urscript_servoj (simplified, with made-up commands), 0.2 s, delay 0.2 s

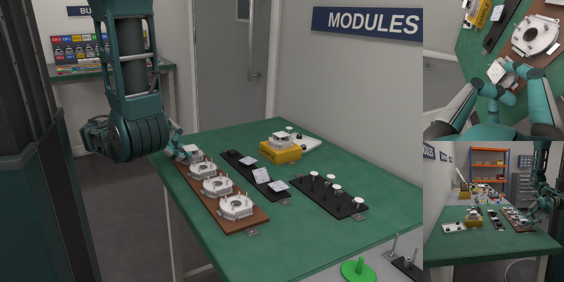R joints -119 -9 86 -92 -105 -80, 193 255 57, 80 19 -56, -54 -16 -82, 43, tips 0 30 107, 27 16 154, -25 14 153. Torso joints 749. Base. Camera 133 -533 429, 15 90 -42, 98 -17 -2
servoj([-2.0789, -0.1579, 1.5059, -1.6128, -1.8378, -1.3956])
rq_move(180)
set_thumb([0.000, 0.030, 0.107])
set_index([0.027, 0.016, 0.154])
set_middle([-0.025, 0.014, 0.153])
set_torso([0.749])
set_base([0.000, 0.000, 0.0000])

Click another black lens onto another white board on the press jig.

rq_move(170)
set_index([0.031, 0.018, 0.153])
set_middle([-0.029, 0.017, 0.152])
